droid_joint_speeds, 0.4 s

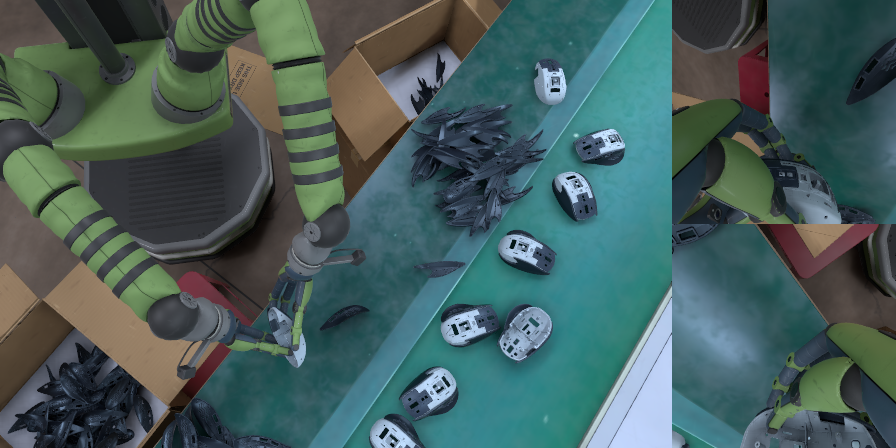R joints -41 72 -11 44 18 54 147, 715 351 837, 36 85 -40, -31 -30 -90, 2, tips 15 33 146, 24 50 144, 6 50 144. L joints 23 19 6 101 21 43 144, 686 360 871, 86 -32 -41, 51 36 78, 77, tips 15 10 145, 23 -81 144, 6 -82 144. Torso joints 283. Camera 799 441 1850, -30 4 -95, 13 99 0

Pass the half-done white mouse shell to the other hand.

[0.00, 0.00, 0.00, 0.00, 0.00, 0.00, 0.00, 1.00, 0.004, 0.008, -0.002, -0.002, -0.007, -0.005, 0.000, 0.000, 0.000, -0.01, 0.00, 0.00, -0.01, 0.00, 0.00, 0.01, 0.51, -0.001, -0.010, 0.006, -0.002, 0.005, -0.002, 0.000, -0.002, 0.000, 0.000]
